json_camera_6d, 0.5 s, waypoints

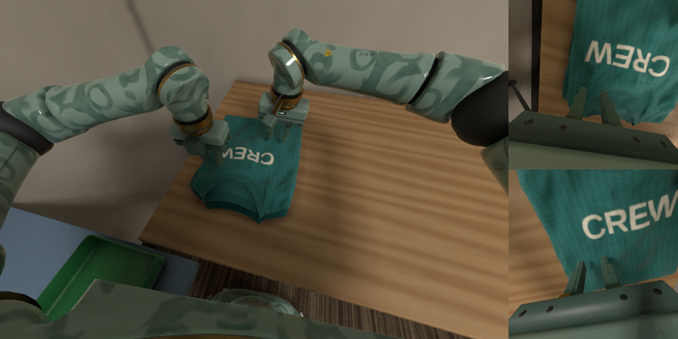R 66 -96 497, -2 50 87, -97 -22 10, 28. L -105 -24 443, 6 52 85, 97 17 -17, 25. Base. Head 9 54. Camera 448, 0 -58 -81
{"right": {"position": [0.066, -0.096, 0.497], "rotation": [-0.242, 0.840, -0.485, -0.970, -0.219, 0.104], "gripper": 0.028}, "left": {"position": [-0.105, -0.024, 0.443], "rotation": [0.237, -0.834, 0.498, 0.970, 0.173, -0.171], "gripper": 0.025}, "base": [0.000, 0.000, 0.000], "head": [0.150, 0.948]}

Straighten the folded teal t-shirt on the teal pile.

{"right": {"position": [0.060, -0.116, 0.526], "rotation": [-0.242, 0.851, -0.467, -0.970, -0.219, 0.105], "gripper": 0.024}, "left": {"position": [-0.113, 0.019, 0.424], "rotation": [0.237, -0.835, 0.497, 0.970, 0.174, -0.170], "gripper": 0.021}, "base": [0.000, 0.000, 0.000], "head": [0.150, 0.947]}
